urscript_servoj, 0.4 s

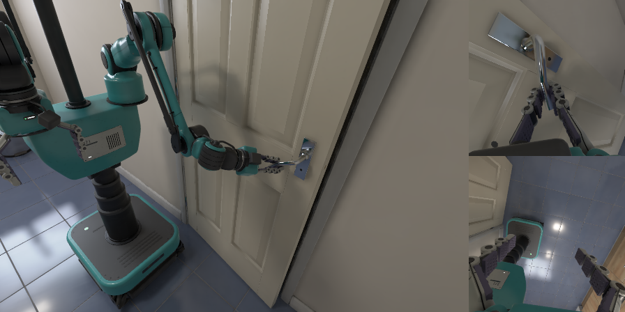R joints 8 8 130 0 90 -8, 427 -234 1069, 0 0 -100, 0 -100 0, 116. L joints -10 68 145 -68 73 39, 752 276 961, 44 82 -36, 51 -56 -65, 11. Torso joints 241. Camera 979 -312 1408, -47 67 -57, 79 61 7
servoj([0.1389, 0.1395, 2.2761, -0.0013, 1.5711, -0.1378]) # right
rq_move(0) # right
servoj([-0.1815, 1.1817, 2.5224, -1.1822, 1.2788, 0.6837]) # left
rq_move(230) # left
set_torso([0.241])

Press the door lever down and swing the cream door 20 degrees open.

servoj([0.1389, 0.1379, 2.2767, -0.0005, 1.5707, -0.1384]) # right
servoj([-0.3062, 1.0656, 2.4820, -1.0921, 1.4189, 0.3816]) # left
rq_move(255) # left
